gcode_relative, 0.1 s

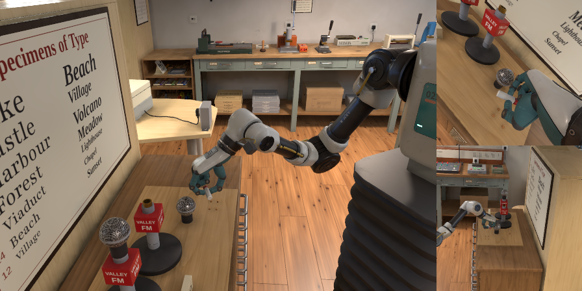R 461 -323 68, 10 5 -99, 98 -16 9, 3, tips 18 34 106, 20 57 108, 6 45 63, -10 43 56, -22 42 50. Base. Camera 717 385 597, -35 -82 -45, -92 40 -3

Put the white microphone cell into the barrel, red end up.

G91 G1 X7.5 Y4.7 Z8.1 A-2.0 B-1.2 C5.2 S0.0
